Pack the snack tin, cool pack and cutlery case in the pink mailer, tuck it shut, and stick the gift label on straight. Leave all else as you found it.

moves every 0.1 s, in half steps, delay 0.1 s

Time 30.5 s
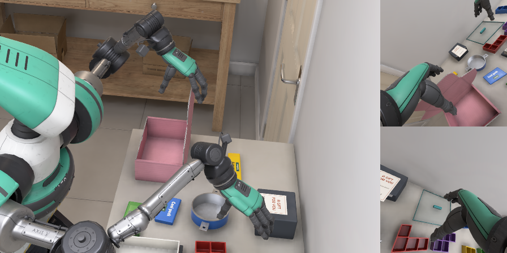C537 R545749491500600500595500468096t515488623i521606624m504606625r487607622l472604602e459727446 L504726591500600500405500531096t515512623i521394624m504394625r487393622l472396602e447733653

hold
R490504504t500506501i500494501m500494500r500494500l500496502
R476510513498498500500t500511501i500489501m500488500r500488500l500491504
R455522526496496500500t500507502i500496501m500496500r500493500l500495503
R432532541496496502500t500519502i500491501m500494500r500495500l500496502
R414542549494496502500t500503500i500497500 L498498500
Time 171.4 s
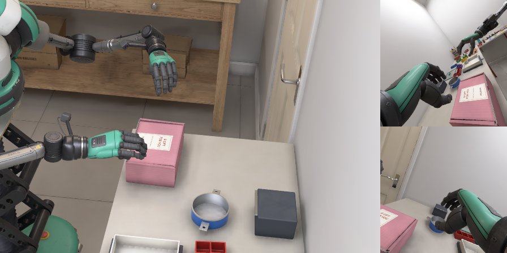C537 R474749552569567528571430492045t515517625i521577625m504577625r487577622l472579609e353725494 L486745629514577438483564575044t515483624i521424625m504423625r487423622l473421609e413762715

hold
hold
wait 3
R498500500
L500500502
hold
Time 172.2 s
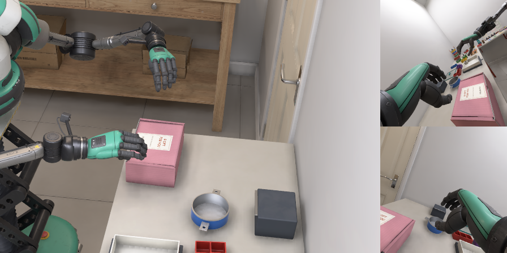C537 R474748551569567528571430492045t515517625i521577625m504577625r487577622l472579609e353724494 L486745630514577438483564575044t515483624i521424625m504423625r487423622l473421609e413761715

hold
hold
hold
hold
hold
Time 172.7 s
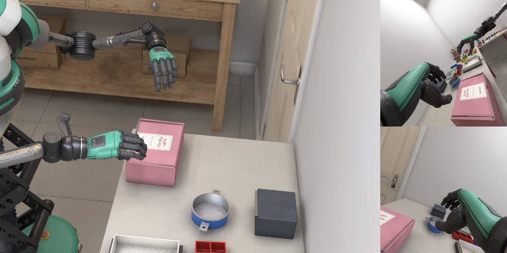C537 R474748551569567528571430492045t515517625i521577625m504577625r487577622l472579609e353724494 L486745630514577438483564575044t515483624i521424625m504423625r487423622l473421609e413761715

hold
hold
hold
hold
hold
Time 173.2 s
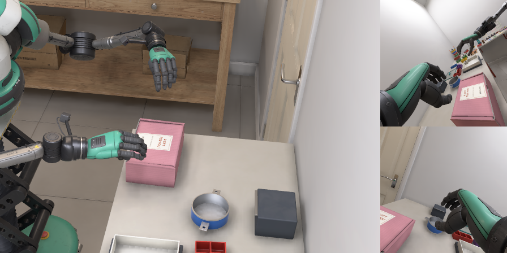C537 R474748551569567528571430492045t515517625i521577625m504577625r487577622l472579609e353724494 L486745630514577438483564575044t515483624i521424625m504423625r487423622l473421609e413761715

done
